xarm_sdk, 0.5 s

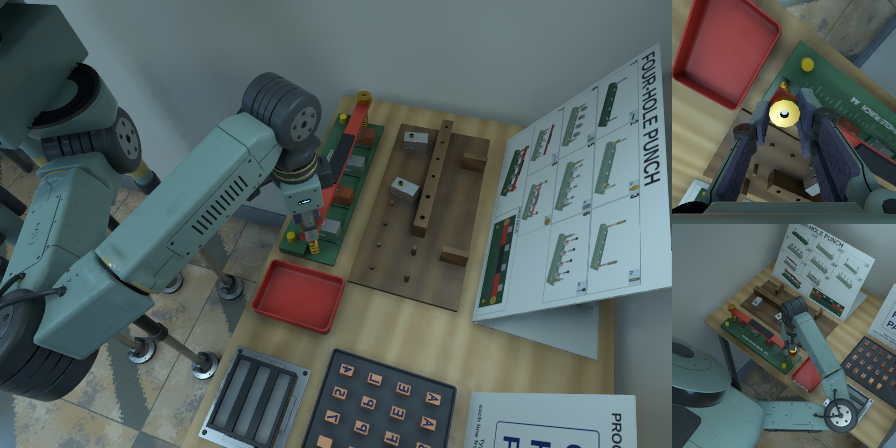R 580 -40 111, 0 0 -100, -43 90 0, 28. Base. Camera 729 -376 687, -15 50 -85, 98 18 -7
arm.set_servo_cartesian([580.3, -40.0, 111.4, 180.0, -0.1, -154.3])
arm.set_gripper_position(196)
base.move(0.0, 0.0, 0.0)

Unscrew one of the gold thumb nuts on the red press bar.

arm.set_servo_cartesian([581.0, -39.4, 113.4, 180.0, 0.0, -154.5])
arm.set_gripper_position(302)
base.move(0.0, -0.2, 0.0)
